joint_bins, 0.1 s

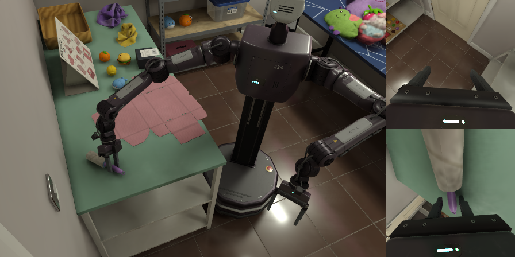R joints 57 62 -70 36 -53 28 -17, 565 -576 808, 48 29 -83, -88 20 -44, 40. L joints 99 49 -113 100 -43 -16 -59, 619 183 926, 55 -15 -82, -27 -96 0, 100. Torso joints 721. Base. Camera 1248 -29 2015, -64 -17 -75, -30 95 4

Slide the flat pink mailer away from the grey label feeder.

126 139 133 141 124 126 130 92 128 128 128 129 128 128 128 231 128 128 128 128
